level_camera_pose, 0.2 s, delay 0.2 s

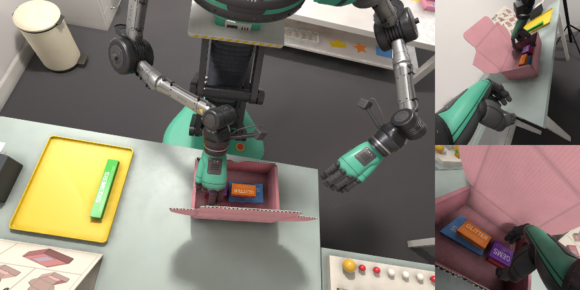R 67 717 209, 0 100 0, -5 0 -100, 61, tips 15 9 124, 24 85 125, 7 85 125, -10 40 65, -22 39 59. L 387 673 239, -11 99 -9, 80 14 59, 26, tips 15 -26 125, 21 -68 125, 4 -67 126, -12 -67 121, -27 -70 109. Base. Camera 1524, 9 90 42, 99 -10 0
R517679302500600500495500400061t500500500i500500500m500500500r500500500l500500500 L597668310489599491580514559026t500500500i500500500m500500500r500500500l500500500 B500500500

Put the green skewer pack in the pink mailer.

R512664303499600500501500400061m500501500r500500501l501500499 Lt500499500m500499500l500499500
